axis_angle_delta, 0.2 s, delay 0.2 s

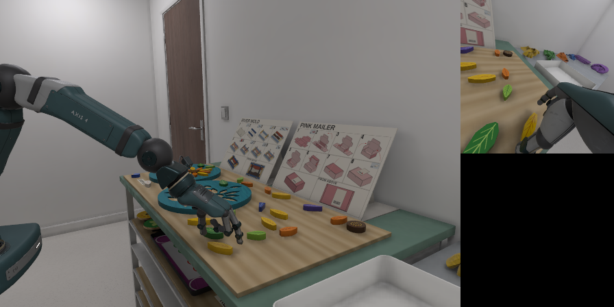R 654 -170 54, 20 24 -95, 75 -66 -1, 57, tips 15 -2 125, 15 96 125, 6 44 74. Base. Camera 548 -818 362, 20 96 -17, 98 -21 -3

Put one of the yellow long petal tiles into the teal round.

position: -0.1 -0.1 -0.9; rotation: 0.34 0.10 0.94 0.2; gripper: 5.0; thumb: 0.0 0.4 0.0; index: 0.0 -0.6 0.0; middle: 0.0 0.0 0.0
